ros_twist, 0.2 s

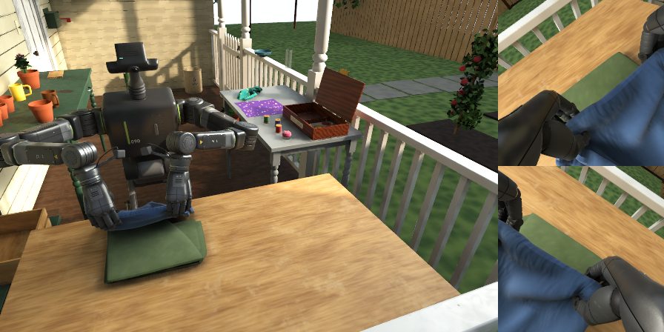R 546 -120 121, -25 17 -95, 97 10 -24, 4, tips 18 44 122, 21 63 125, 4 62 125, -12 61 121, -28 60 109. L 552 46 120, -26 -16 -95, -96 14 24, 3, tips 17 -41 122, 20 -60 126, 4 -59 126, -12 -57 121, -28 -54 109. Base. Camera 1419 17 756, -82 28 -50, 32 95 0

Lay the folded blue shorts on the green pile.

right_twist: {linear: {x: 0.050, y: 0.002, z: -0.036}, angular: {x: 0.00, y: 0.00, z: 0.00}}
right_gripper: {position: 0.000}
right_thumb: {thumb_x: 0.000, thumb_y: 0.000, thumb_z: 0.000}
right_index: {index_x: 0.000, index_y: 0.000, index_z: 0.000}
right_middle: {middle_x: 0.000, middle_y: 0.000, middle_z: 0.000}
right_ring: {ring_x: 0.000, ring_y: 0.000, ring_z: 0.000}
right_little: {little_x: 0.000, little_y: 0.000, little_z: 0.000}
left_twist: {linear: {x: 0.052, y: 0.000, z: -0.032}, angular: {x: 0.00, y: 0.02, z: 0.04}}
left_gripper: {position: 0.000}
left_thumb: {thumb_x: 0.000, thumb_y: 0.000, thumb_z: 0.000}
left_index: {index_x: 0.000, index_y: 0.000, index_z: 0.000}
left_middle: {middle_x: 0.000, middle_y: 0.000, middle_z: 0.000}
left_ring: {ring_x: 0.000, ring_y: 0.000, ring_z: 0.000}
left_little: {little_x: 0.000, little_y: 0.000, little_z: 0.000}
cmd_vel: {linear: {x: 0.000, y: 0.000}, angular: {z: 0.00}}
